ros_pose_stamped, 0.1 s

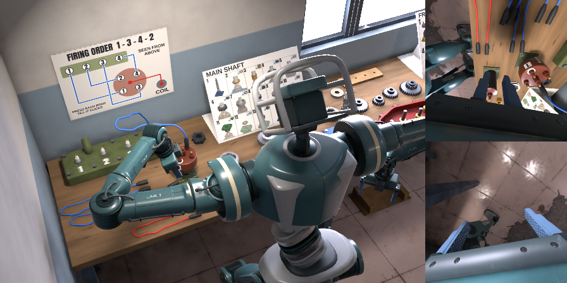R 137 -431 695, 0 0 -100, -70 -71 0, 110. L 336 278 948, 5 -28 -96, 99 -9 8, 26. Base. Camera -785 543 2211, 67 -24 -70, -37 -93 -3
right_pose: {position: {x: 0.1371, y: -0.4305, z: 0.6953}, orientation: {x: -0.926, y: 0.378, z: 0.001, w: 0.000}}
right_gripper: {position: 0.1100}
left_pose: {position: {x: 0.3357, y: 0.2781, z: 0.9478}, orientation: {x: 0.734, y: 0.665, z: -0.075, w: 0.121}}
left_gripper: {position: 0.0260}
base: {forward: 0.0000, left: 0.0000, turn_left: 0.000}

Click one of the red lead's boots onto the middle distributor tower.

right_pose: {position: {x: 0.1372, y: -0.4306, z: 0.6951}, orientation: {x: -0.926, y: 0.378, z: 0.001, w: 0.000}}
left_pose: {position: {x: 0.3156, y: 0.2952, z: 0.9088}, orientation: {x: 0.699, y: 0.670, z: -0.163, w: 0.190}}
